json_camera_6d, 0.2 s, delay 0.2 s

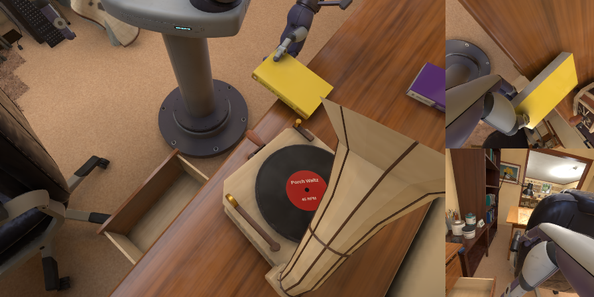R -342 -190 449, 16 80 58, -83 42 -36, 106, tips 16 -12 136, 28 115 137, 5 116 138, -18 116 134. L 139 -230 662, -65 70 -29, -6 -42 -91, 15, tips 20 -38 136, 24 -71 138, 5 -68 138, -13 -63 133. Camera 1320, -5 -42 -91
{"right": {"position": [-0.342, -0.190, 0.449], "rotation": [0.533, 0.430, -0.729, -0.832, 0.425, -0.357], "gripper": 0.106, "thumb": [0.016, -0.012, 0.136], "index": [0.028, 0.115, 0.137], "middle": [0.005, 0.116, 0.138], "ring": [-0.018, 0.116, 0.134]}, "left": {"position": [0.139, -0.230, 0.662], "rotation": [0.756, 0.574, -0.314, -0.055, -0.422, -0.905], "gripper": 0.015, "thumb": [0.020, -0.038, 0.136], "index": [0.024, -0.071, 0.138], "middle": [0.005, -0.068, 0.138], "ring": [-0.013, -0.063, 0.133]}}

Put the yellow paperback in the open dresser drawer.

{"right": {"position": [-0.342, -0.190, 0.449], "rotation": [0.533, 0.430, -0.729, -0.832, 0.425, -0.357], "gripper": 0.106, "thumb": [0.016, -0.012, 0.136], "index": [0.028, 0.115, 0.137], "middle": [0.005, 0.116, 0.138], "ring": [-0.018, 0.116, 0.134]}, "left": {"position": [0.091, -0.233, 0.656], "rotation": [0.613, 0.696, -0.373, -0.057, -0.432, -0.900], "gripper": 0.000, "thumb": [0.016, -0.067, 0.123], "index": [0.022, -0.048, 0.129], "middle": [0.005, -0.057, 0.133], "ring": [-0.013, -0.064, 0.133]}}
